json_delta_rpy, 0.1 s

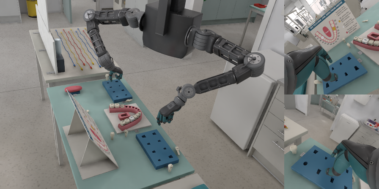R 157 -294 102, -5 -14 -99, -91 42 -1, 28, tips 15 17 124, 15 77 125, 6 43 74, -10 40 66. L 413 272 172, 0 0 -100, -87 49 0, 28, tips 15 -17 124, 15 -77 125, 6 -43 74, -10 -40 66. Base. Camera 1443 750 1082, -71 -44 -55, -58 81 9

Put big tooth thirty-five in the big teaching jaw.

{"right": {"position": {"x": -11.6, "y": -24.9, "z": -1.2}, "rotation": {"roll": 1.4, "pitch": -0.9, "yaw": -8.2}}}
